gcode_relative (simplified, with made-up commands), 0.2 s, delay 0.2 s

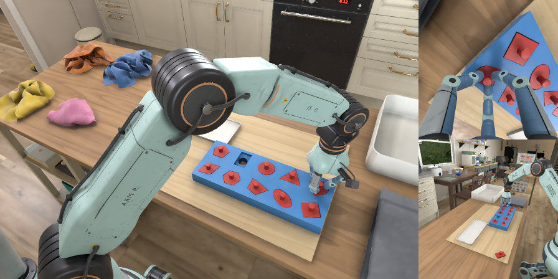R 441 -331 862, -1 0 -100, -31 95 0, 16, tips 0 -18 146, 13 7 147, -13 7 147. Base. Camera -78 -353 1526, 57 40 -71, 50 -86 -8

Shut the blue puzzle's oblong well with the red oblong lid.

G91 G1 X0.0 Y0.0 Z4.0 A0.0 B0.0 C0.0 S36.5
M100 (thumb) 0.0 1.1 0.2
